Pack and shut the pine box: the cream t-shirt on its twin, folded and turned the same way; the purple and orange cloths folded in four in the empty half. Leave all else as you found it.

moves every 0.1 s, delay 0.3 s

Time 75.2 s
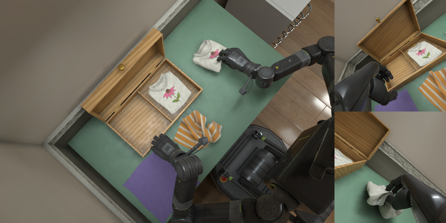C580 R564816363460585535436447555000t514543623i527555625m504557627r487549622l473550609e672791367 L502782266500600501576501434033t515477624i521430625m504429625r487430621l472427609e519791197

R509514492e506506497
R508511493
R506507495
hold
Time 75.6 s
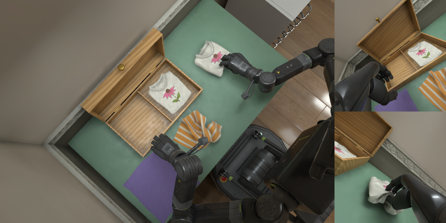C580 R568822360460585535436447555000t514543623i527555625m504557627r487549622l473550609e675793366 L501782266500600501576501434033t515477624i521430625m504429625r487430621l472427609e519791197

hold
hold
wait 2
R500499499
hold
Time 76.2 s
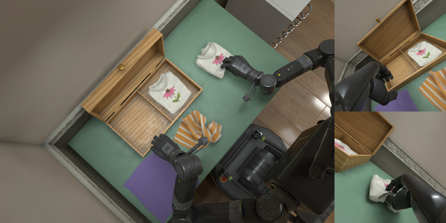C580 R569824359460585535436447555000t514543623i527555625m504557627r487549622l473550609e676794365 L501782266500600501576501434033t515477624i521430625m504429625r487430621l472427609e519791197

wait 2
Rt505526486i493485493m501488494r500502500l499502500
Rt502508496i494496497m500500497r499511501l497510501
Rt501484502i497510500m500511499r500521500l499521501
Rt502476502i498517500m500515499r500525501l500519500
Rt502475502i498518500m501516500r501515499l501512499
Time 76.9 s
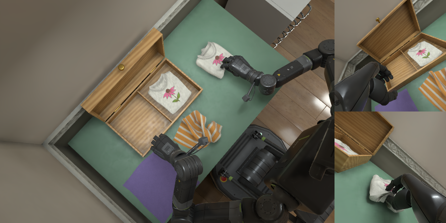C580 R569824359460585535436447555000t513543623i524557626m504558627r487551622l472552609e675794365 L501782266500600501576501434033t515477624i521430625m504429625r487430621l472427609e519791197

Rt501487500i498510500m500508500l502508499
Rt500496500i499502500m500502500r500500499
Rt500501500i500499500
Rl500501500
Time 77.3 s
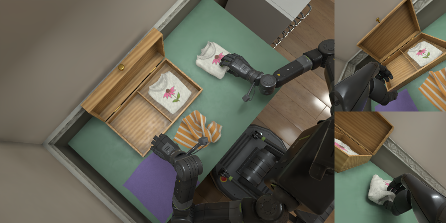C580 R569824359460585534436447555040t515520624i521574625m504574625r487575622l471573610e675794365 L501782266500600501576501434033t515477624i521430625m504429625r487430621l472427609e519791197

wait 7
R503496498
R507492494
R511488490
R514485487
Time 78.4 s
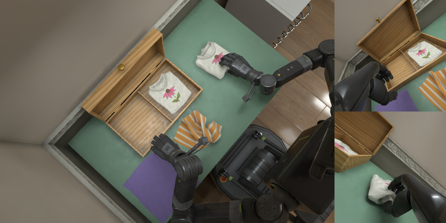C580 R569824359460585535436447555040t515519624i521574625m504575625r487575622l473577609e675794365 L501782266500600501576501434033t515477624i521430625m504429625r487430621l472427609e519791197

R515483489500498499500
R516482494499495498500
R517482499498491497500
R518482501497489497500
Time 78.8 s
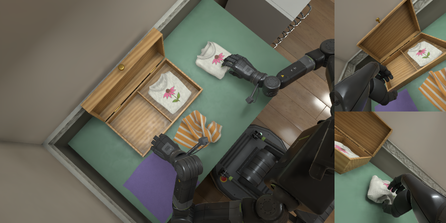C580 R573819355460585534436447555040t515519624i521574625m504575625r487575622l473577609e678792365 L502782266500600501576501434033t515477624i521430625m504429625r487430621l472427609e519791197

R518481502497488496500
R519481502497487496500
R519482504497486496500
R520486507498486496500
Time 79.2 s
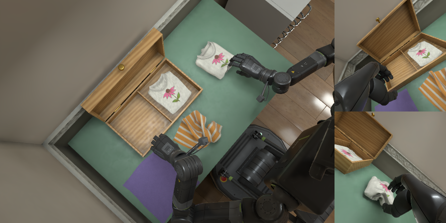C580 R580813355460587527427451548040t515519624i521574625m504574625r487575622l473577609e689781367 L502782266500600501576501434033t515477624i521430625m504429625r487430621l472427609e519791197

R519489509498487496500
R519491511498487496500
R518492512499488496500
R518493511499488497500
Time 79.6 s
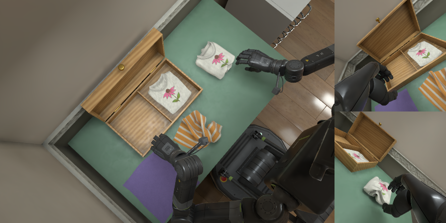C580 R587807356461590517416457535040t515519624i521574625m504574625r487575622l473577609e704767364 L502782266500600501576501434033t515477624i521430625m504429625r487430621l472427609e519791197

R516494510499489497500
R514494509499490497500
R512495507499491497500
R510495506499492498500
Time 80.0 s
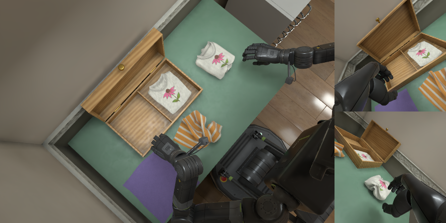C580 R594804361463593509410462521040t515519624i521574625m504574625r487575622l473577609e713759360 L502782266500600501576501434033t515477624i521430625m504429625r487430621l472427609e519791197

R508496504499495499500
hold
hold
hold
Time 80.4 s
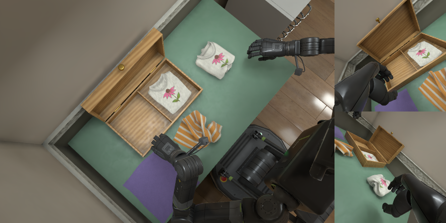C580 R599802364466594504407465510040t515519624i521574625m504574625r487575622l473577609e716757357 L502782266500600501576501434033t515477624i521430625m504429625r487430621l472427609e519791197

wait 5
L506500503501501501500t500504500i500496500m500496500r500496500l500496500e499496496
L513501507501503501500e498493494
R500499499 L519501511502504501500e497491494
L522502513502504502500e497491496
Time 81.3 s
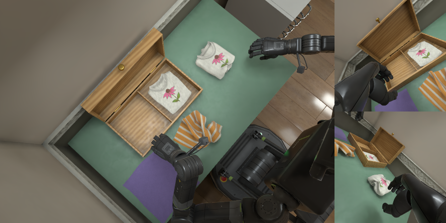C580 R600802364466594503407466510040t515519624i521574625m504574625r487575622l473577609e716757357 L502782266500600501576501434033t515477624i521429625m504429625r487429621l472427609e519791196

L526503516503505502500e496490497
L528503517503506502500e495487498
L531503519504506502500e494486501
L532503520504506503500e494487506
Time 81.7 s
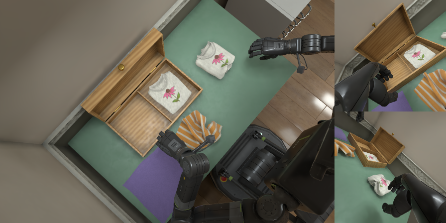C580 R600802364466594503407466510040t515519624i521574625m504574625r487575622l473577609e716757357 L509783271497600503572504431041t515481624i521426625m504425625r487426621l472423609e518787195

L535504521504507503500e496495515
L536504522504508503500
L537504523504508503500
L537505524504508503500
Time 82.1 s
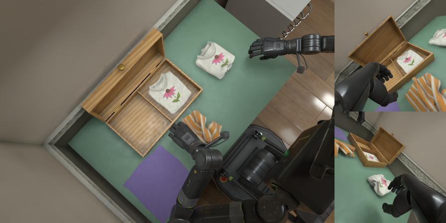C580 R600802364466594503407466510040t515519624i521574625m504574625r487575622l473577609e716757357 L521785279493599508566510425041t515481624i521426625m504425625r487426621l472423609e515783197

L535507526504508502500
L532510528504509502500
L529512530504509502500
L529514532504509502500
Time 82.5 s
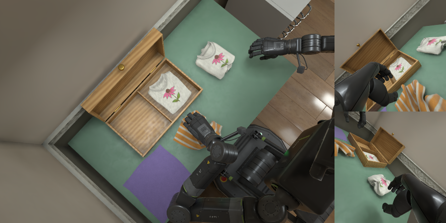C580 R600802364466594503407466510040t515519624i521574625m504574625r487575622l473577609e716757357 L536787290490599514556517419041t515481624i521426625m504425625r487426621l472423609e516786210

L527513531505509501500
L527512530505509501500
L525512528505509502500
L525512527504508502500e510508519
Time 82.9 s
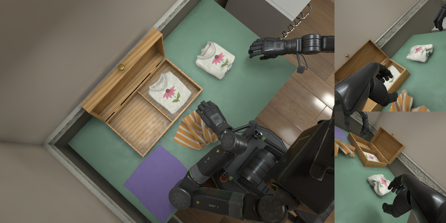C580 R600802364466594503407466510040t515519624i521574625m504574625r487575622l473577609e716757357 L548792303490597520545523414041t515481624i521426625m504425625r487426621l472423609e519792222

L523511526504507501500
L521509524504507501500e513512517
L519509521503507501500e514515515
L517508518503506501500
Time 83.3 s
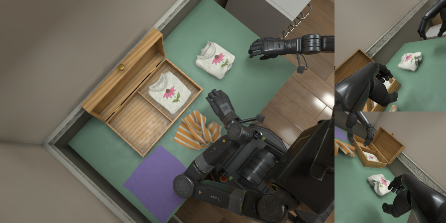C580 R600802364466594503407466510040t515519624i521574625m504574625r487575622l473577609e716756357 L558797315490596527534528411041t515481624i521426625m504425625r487426621l472423609e524796230

L514506516503505501500
L512505513503504501500
L507502507
hold
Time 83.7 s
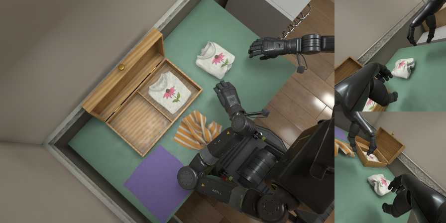C580 R600802364466594503407466510040t515519624i521574625m504574625r487575622l473577609e716757357 L565801324491595531526532409041t515481624i521426625m504425625r487426621l472423609e528800235

hold
hold
hold
hold
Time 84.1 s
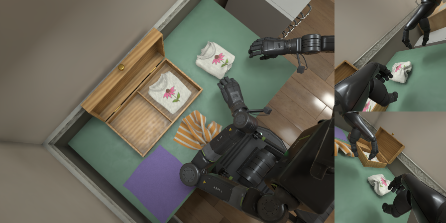C580 R600802364466594503407466510040t515519624i521574625m504574625r487575622l473577609e716757357 L568802327491594533523535409041t515481624i521426625m504425625r487426621l472423609e529801236

L499499499
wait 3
Le495492500
Le487479500
Le481469500
Le481466500
Le483465501
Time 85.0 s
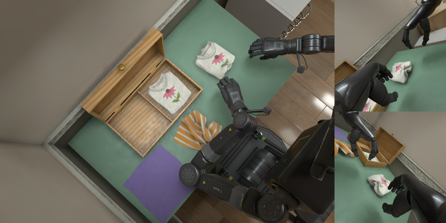C580 R600802364466594503407466510040t515519624i521574625m504574625r487575622l473577609e716757357 L568802327491594534523535409041t515481624i521426625m504425625r487426621l472423609e527797236

Le486464501
Le490471501
hold
hold
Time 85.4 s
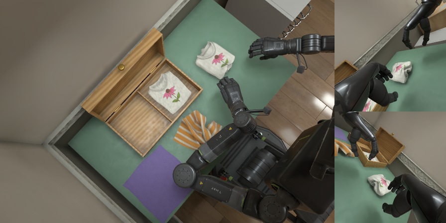C580 R600802364466594503407466510040t515519624i521574625m504574625r487575622l473577609e716757357 L568802327491594533523535409041t515481624i521426625m504425625r487426621l472423609e520784236

hold
hold
R497501500500499499500t500502500i500499500m500499500r500498500l500498500 L499500501499500500500t500498500r500502500l500502500
R494503501500499498500t500507499i500496500m500498500 L499503504498499499500t501492499i500503500m500501500
R489506503500498497500t500502500i500499500m500499500 L498506509497499499500t500498500i500501500m501500500r500501500
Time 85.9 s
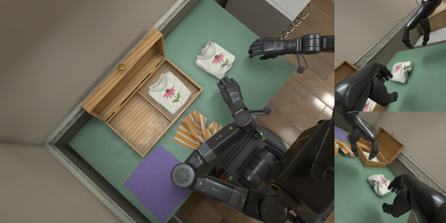C580 R600802364466594503407466510040t515519624i521574625m504574625r487575622l473577609e716756357 L568802327491594533523534409041t515481624i521426625m504425625r487426621l472423609e519780236

R486509505500498496500t500507499i500496499m500498499 L497510513497498499500t500493499i500504500m500502500
R481512506500497495500t500498500i500501500m500499500 L496513517496497499500t499502501i500501500
R478515508500497494500i500501500 L496515520494496498500t500498500i500502500m500501500
R476517509500497494500 L495517522493496498500t500504501i500499500m500501500
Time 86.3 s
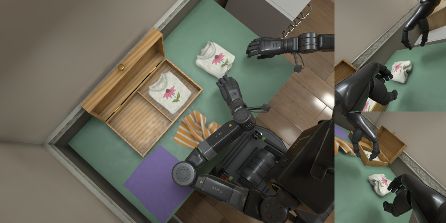C580 R596805366469595502405469507033t515524624i521572625m504573625r487573622l472575609e711760360 L567805330492595530525531408034t515476624i521428625m504426625r487427621l472425609e520780239

R475517509500497493500e468515515 L495518524494496498500
R474517509500496493500e466514514 L495519524494496498500
R475517509500496494500e466512512 L495519523494497498500
R482522506500497496500 L496522515496498499500
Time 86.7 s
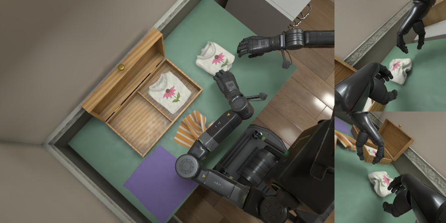C580 R587812369478598501403478504035t515522624i521572625m504572625r487573622l472575609e699767367 L565812339493598521531522407035t515478624i521428625m504428625r487427621l472425609e524782246

R490524502501499498500 L498523507e506507504
R496523499 L500523502
R498519498 L500518501
R499514499 L500514500
